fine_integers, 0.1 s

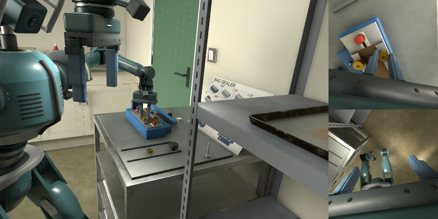R 379 -173 383, 0 0 -100, 0 -100 0, 110. L 295 435 102, -2 1 -100, -100 -3 2, 23. Base. Camera 577 -549 481, -18 93 -31, 98 21 5
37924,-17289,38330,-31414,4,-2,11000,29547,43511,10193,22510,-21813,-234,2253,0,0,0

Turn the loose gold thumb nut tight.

37918,-17295,38332,-31414,4,-3,11000,29546,43502,10192,20577,-23547,-225,0,-1,0,0
